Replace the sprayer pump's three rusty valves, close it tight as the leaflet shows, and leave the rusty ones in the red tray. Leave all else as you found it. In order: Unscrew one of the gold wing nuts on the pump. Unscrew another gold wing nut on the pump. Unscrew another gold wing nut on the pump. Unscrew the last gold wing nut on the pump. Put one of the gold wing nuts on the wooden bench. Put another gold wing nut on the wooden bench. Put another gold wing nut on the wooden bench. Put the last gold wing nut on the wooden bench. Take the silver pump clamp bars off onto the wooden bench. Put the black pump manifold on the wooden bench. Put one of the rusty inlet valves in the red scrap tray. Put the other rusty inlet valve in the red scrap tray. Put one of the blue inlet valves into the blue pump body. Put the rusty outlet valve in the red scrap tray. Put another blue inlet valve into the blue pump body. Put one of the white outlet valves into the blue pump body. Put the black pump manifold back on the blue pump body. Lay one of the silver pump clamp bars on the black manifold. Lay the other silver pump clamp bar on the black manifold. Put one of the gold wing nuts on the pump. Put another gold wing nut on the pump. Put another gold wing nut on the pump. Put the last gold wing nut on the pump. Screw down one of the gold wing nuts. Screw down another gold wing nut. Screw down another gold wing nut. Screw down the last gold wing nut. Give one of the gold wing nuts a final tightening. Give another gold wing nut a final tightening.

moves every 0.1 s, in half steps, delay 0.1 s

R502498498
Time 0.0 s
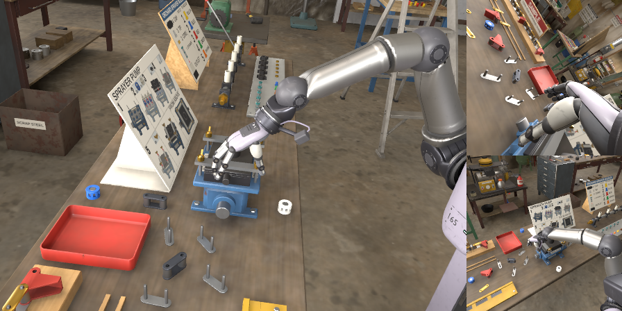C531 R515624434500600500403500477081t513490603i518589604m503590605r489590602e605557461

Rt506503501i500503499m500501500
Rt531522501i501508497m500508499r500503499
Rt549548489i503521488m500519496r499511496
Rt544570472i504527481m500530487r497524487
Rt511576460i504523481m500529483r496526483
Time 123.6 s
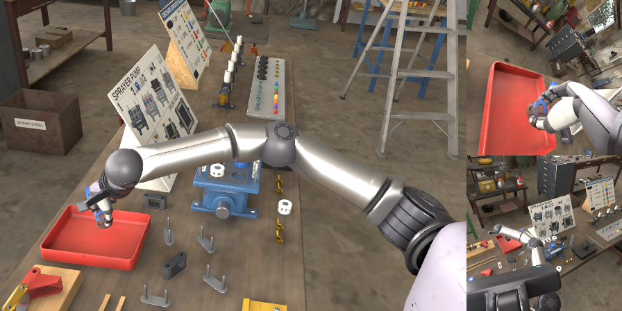C531 R443651421500600500437500577027t513519604i520558605m506559605r491536547e532599425

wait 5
R504496498
hold
hold
hold
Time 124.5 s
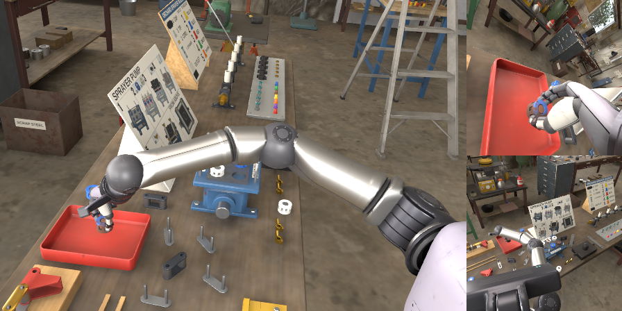C531 R444653421500600500437500577027t513519604i520558605m506559605r491536547e532600425

R508514502
R512532505
R512546505
R508548502
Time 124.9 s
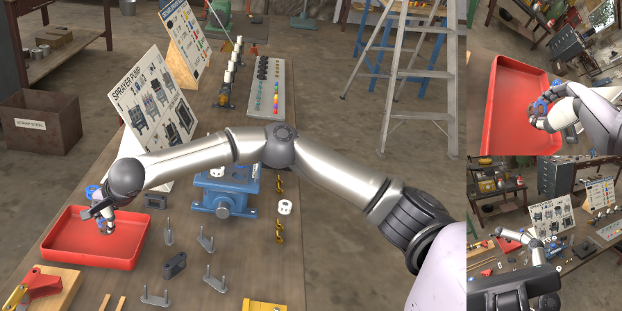C531 R444656422500600500437500577027t513519604i520558605m506559605r491536547e532600426

R504540500
R504530498t501512498i499494499m499494498
R502518498t500504499i500498499m500498499
R502510498t500499500i500501500m500501500
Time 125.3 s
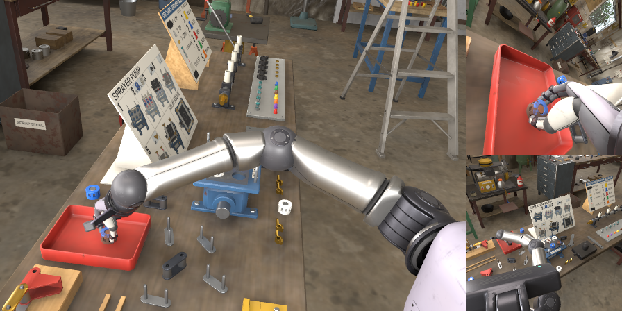C531 R445662422500600500437500577027t513519604i520558605m505559605r491536547e532602426

R502504498t500498500i500502500m501502500
Rt500497500i500504500m500503500
Rt500496500i500504500m500504500
Rt500495500i500506500m500506500r500499504
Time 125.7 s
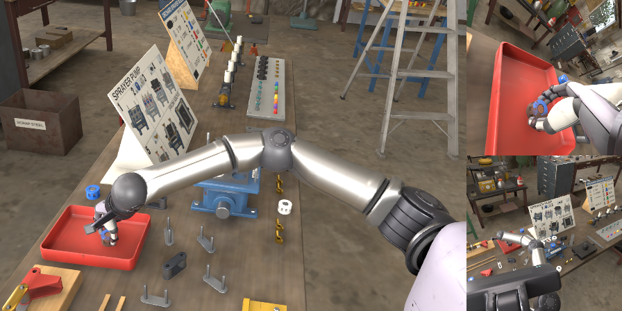C531 R445664422500600500437500577033t513516604i520561605m506561605r491536547e532603426

Rt500497500
Rr500499504
R502492498r500499504
R502458498r501499504
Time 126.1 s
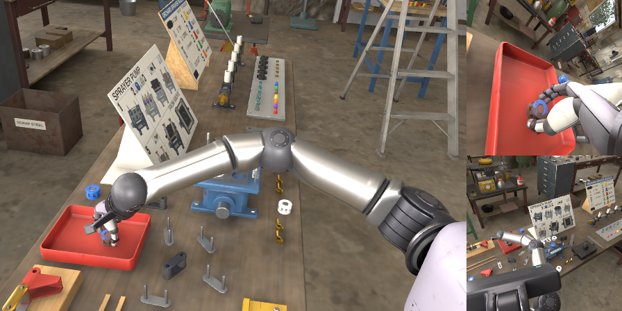C531 R445664422500600500437500577042t513512604i520566605m506567605r491535551e532603426

R502418498r501499504e510474504
R502386498e512464503
R504372500r500500501e510460498
R504366500e510456492
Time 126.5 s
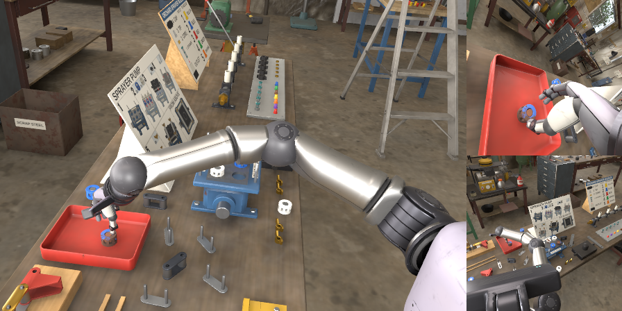C531 R445652422500600500437500577042t513512604i520566605m506567605r492534555e533600427

R504366500e509456484
R508370502e509458484
R516382509t500499500
R539410530500502500500
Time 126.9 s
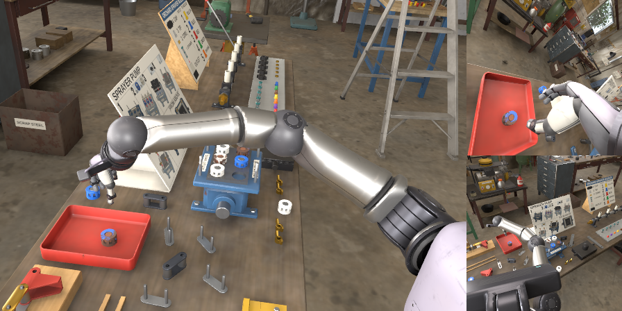C531 R445632423500600500437500577042t513512604i520566605m506567605r492534555e534593425

R564440551500504500500
R587468572500506500500
R602484585500508500500
R608494589500508500500e587524610
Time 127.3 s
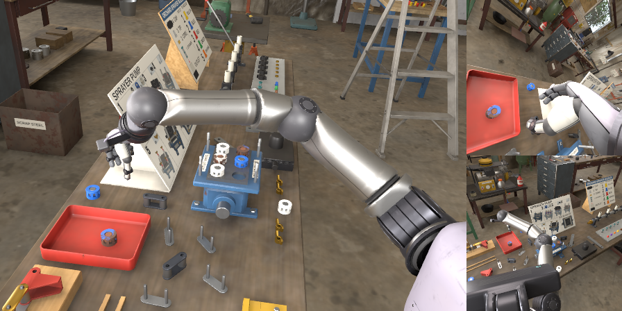C531 R454622431499600500438500579043t513511604i520566605m506567605r492534555e541588432

R610498589500508500500e589542606
R612500589500508498500
R612500591500508498500
R612500591500508498500
